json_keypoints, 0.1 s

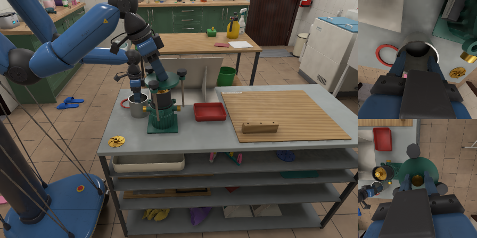R 671 -72 386, 38 10 -92, 24 -97 0, 36. L 511 263 90, 0 0 -100, 11 -99 0, 59. Base. Camera 729 -718 682, -1 80 -59, 100 0 -1
{"right": {"points": [625.7, -83.7, 496.8, 664.5, -44.9, 386.5, 678.0, -98.7, 386.3]}, "left": {"points": [510.9, 263.4, 210.4, 514.7, 224.0, 90.4, 506.4, 302.2, 90.3]}, "base": [0.0, 0.0, 0.000]}

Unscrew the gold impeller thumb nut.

{"right": {"points": [624.6, -83.7, 498.9, 667.9, -62.1, 388.7, 672.7, -81.5, 388.6]}, "left": {"points": [511.7, 263.4, 231.5, 515.7, 223.9, 111.6, 507.3, 302.0, 111.4]}}
